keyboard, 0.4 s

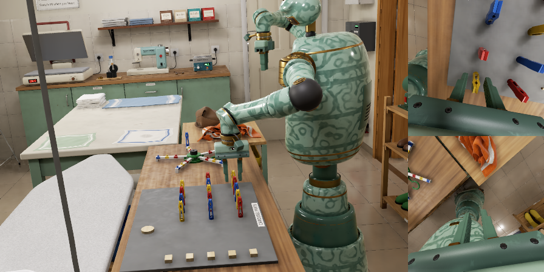R 250 270 2053, 0 100 0, 44 0 90, 21. L 62 550 1451, 1 100 -1, -100 1 -2, 33. Base. Camera 598, -2 27 96, 100 7 0

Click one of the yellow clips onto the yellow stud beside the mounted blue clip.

L> f1 w2
